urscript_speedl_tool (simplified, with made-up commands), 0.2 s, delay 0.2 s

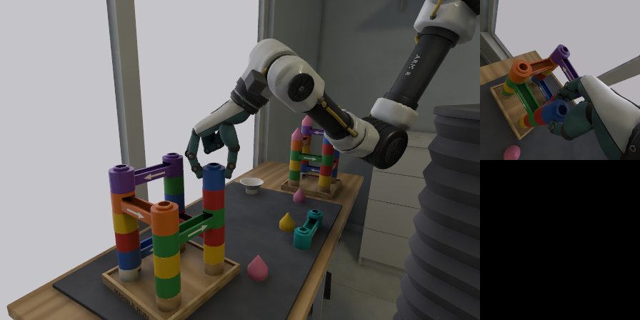R -47 166 513, 1 100 3, -99 1 16, 37, tips 15 20 125, 24 72 126, 6 72 125, -10 43 56, -22 42 51. Base. Camera 410, 1 27 96, 100 -2 0

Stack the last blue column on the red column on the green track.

speedl(in_tool([0.000, 0.000, 0.000, 0.00, 0.00, 0.00]), a=5)
rq_move(101)
set_thumb([0.000, -0.032, 0.000])
set_index([0.000, 0.036, 0.000])
set_middle([0.000, 0.037, 0.000])
set_ring([0.001, -0.009, 0.018])
set_little([-0.004, -0.004, 0.015])
set_base([0.000, 0.000, 0.00])
